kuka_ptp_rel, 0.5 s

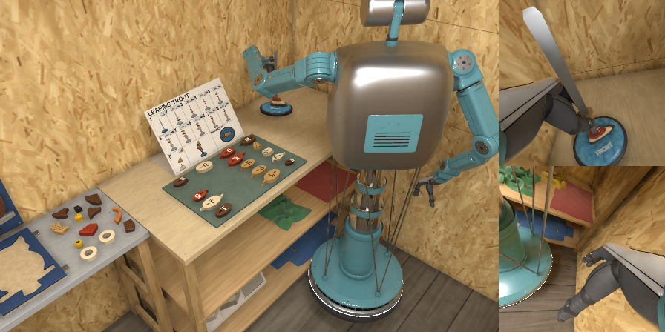R joints -31 28 -18 79 43 -19 -23, 99 -281 638, -28 3 -96, 91 34 -25, 96, tips 15 -12 123, 21 106 124, 4 106 125. L joints 46 42 -15 58 74 -73 -19, 565 399 1022, -9 -37 -93, -97 23 1, 9, tips 17 -28 125, 15 -61 126, 6 -44 67. Torso joints 422. Base. Camera -1357 380 1950, 79 7 -61, 6 -100 -5

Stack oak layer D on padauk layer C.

R: PTP_REL {A1 -0.02, A2 0.02, A3 -0.03, A4 -0.01, A5 0.05, A6 0.06, A7 -0.02}
L: PTP_REL {A1 -1.27, A2 -4.69, A3 0.32, A4 -11.61, A5 0.38, A6 6.36, A7 -10.72}
L: GRIP(0.0)
